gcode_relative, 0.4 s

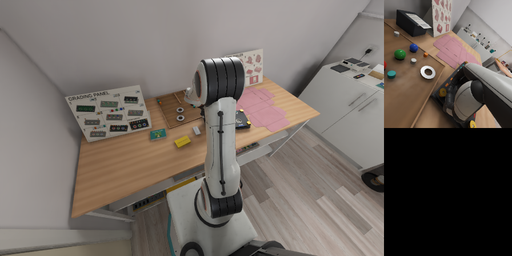R 569 -245 37, 0 -1 -100, 4 -100 1, 0, tips 22 59 153, 27 74 154, 9 63 93, -14 58 83, -31 57 75. Base. Camera 11 125 732, 58 -25 -78, -40 -92 0

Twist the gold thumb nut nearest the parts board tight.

G91 G1 X-0.1 Y1.0 Z0.0 A0.0 B0.0 C0.0 S26.0
M100 (thumb) -0.3 -14.3 2.1
M100 (index) -3.5 20.2 1.8
M100 (middle) -0.3 -1.9 8.7
M100 (ring) -0.2 0.1 5.2
M100 (little) -0.3 -0.4 3.6
